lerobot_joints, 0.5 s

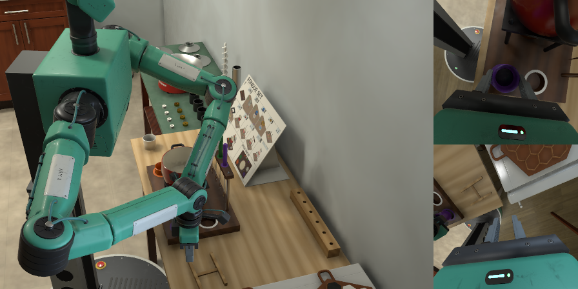R joints 77 86 -93 132 -101 78 -138, 382 -396 265, 0 1 -100, 9 -100 -1, 28. L joints 73 -10 -122 90 88 -86 -146, 323 -62 82, -15 45 -88, 95 33 1, 57. Torso joints 784. Base. Camera 478 -1348 1309, -2 81 -58, 100 4 2
{"right_j1.pos": 77.4, "right_j2.pos": 85.7, "right_j3.pos": -93.5, "right_j4.pos": 131.7, "right_j5.pos": -101.1, "right_j6.pos": 78.3, "right_j7.pos": -137.9, "right_grip.pos": 26, "left_j1.pos": 73.4, "left_j2.pos": -10.4, "left_j3.pos": -121.6, "left_j4.pos": 90.0, "left_j5.pos": 88.2, "left_j6.pos": -85.9, "left_j7.pos": -146.0, "left_grip.pos": 52, "t1.pos": 783.9, "forward.pos": 0.0, "left.pos": 0.0, "turn_left.pos": 0.0}

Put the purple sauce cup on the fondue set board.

{"right_j1.pos": 77.4, "right_j2.pos": 85.7, "right_j3.pos": -93.5, "right_j4.pos": 131.7, "right_j5.pos": -101.1, "right_j6.pos": 78.3, "right_j7.pos": -137.9, "right_grip.pos": 26, "left_j1.pos": 72.8, "left_j2.pos": -10.6, "left_j3.pos": -121.9, "left_j4.pos": 89.7, "left_j5.pos": 87.8, "left_j6.pos": -85.6, "left_j7.pos": -145.8, "left_grip.pos": 47, "t1.pos": 783.9, "forward.pos": 0.2, "left.pos": 0.0, "turn_left.pos": 0.0}
